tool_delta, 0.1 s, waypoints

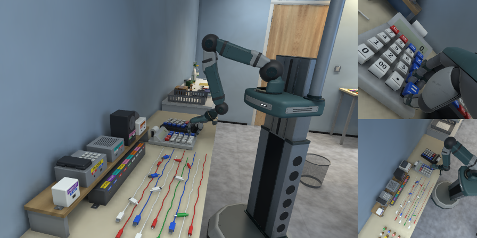R 111 522 1271, -18 98 13, -94 -21 27, 19, tips 15 30 125, 24 63 126, 6 64 125. Base. Camera 1373, 2 32 95, 100 -5 0

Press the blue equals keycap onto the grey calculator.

R500500500500500500486t501509498i499494498m500496499 B500500500
